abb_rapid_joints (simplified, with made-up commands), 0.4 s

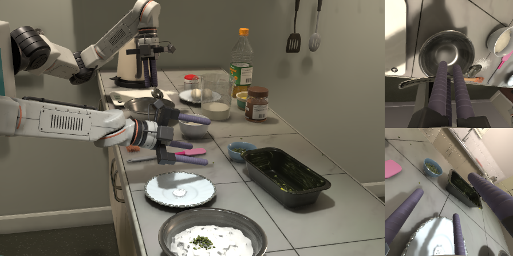R joints 98 16 68 97 -7 32 5, 691 218 100, 62 74 -27, 17 21 96, 103. L joints 143 122 73 126 -20 -158 -25, 334 541 122, 20 -14 -97, 95 -22 22, 16. Torso joints 651. Camera 1198 -783 578, -44 82 -36, 88 48 4
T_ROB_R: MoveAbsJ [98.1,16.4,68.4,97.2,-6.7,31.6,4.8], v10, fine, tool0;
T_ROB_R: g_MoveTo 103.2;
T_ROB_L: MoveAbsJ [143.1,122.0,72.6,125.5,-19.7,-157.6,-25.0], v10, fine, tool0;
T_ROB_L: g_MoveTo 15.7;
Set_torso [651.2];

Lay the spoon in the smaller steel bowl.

T_ROB_R: MoveAbsJ [98.0,16.3,68.4,97.0,-6.7,31.6,4.9], v10, fine, tool0;
T_ROB_L: MoveAbsJ [136.1,124.7,78.5,124.5,-18.2,-155.2,-29.3], v80, fine, tool0;
T_ROB_L: g_MoveTo 12.1;
